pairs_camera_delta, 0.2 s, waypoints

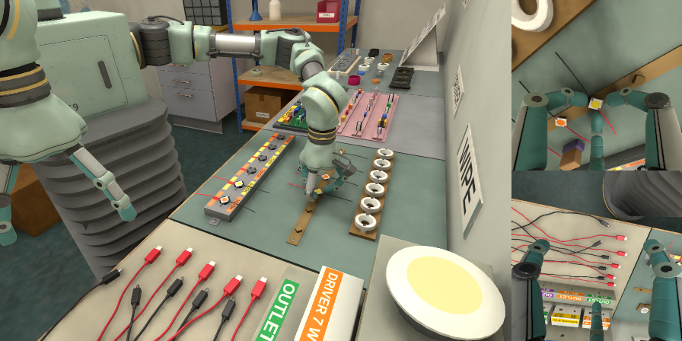R -246 44 403, 6 83 56, 73 -42 54, 142, tips 0 -82 147, 71 41 147, -71 41 147. L 153 54 727, 6 83 56, -50 51 -70, 29, tips 0 23 132, 20 -12 132, -19 -11 133. Base. Camera 470, -6 -83 -56

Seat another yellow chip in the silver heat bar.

R: position x=+0 y=+0 z=+0 | L: position x=+0 y=+0 z=+0 grip=-8 thumb thumb_x=+0 thumb_y=-5 thumb_z=+0 index index_x=-4 index_y=+2 index_z=+0 middle middle_x=+4 middle_y=+2 middle_z=+0 | base forward=+0 left=+0 turn_left=+0.0
